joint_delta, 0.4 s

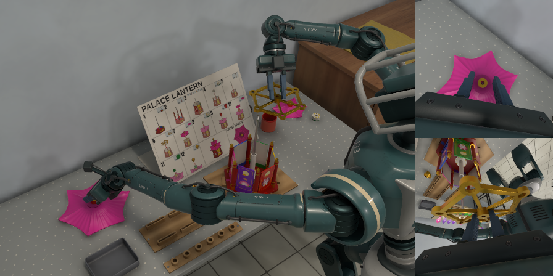R joints 111 17 -97 65 -28 99 -87, 433 -8 333, -54 41 -73, -62 -79 1, 25. L joints 85 42 -109 37 86 -34 -152, 707 522 67, 62 25 -74, 37 -93 -1, 41. Torso joints 323. Base. Camera -202 918 1175, 52 -52 -68, -69 -72 2

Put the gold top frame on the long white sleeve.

R487370520381495492520476 L501500499501499500501500
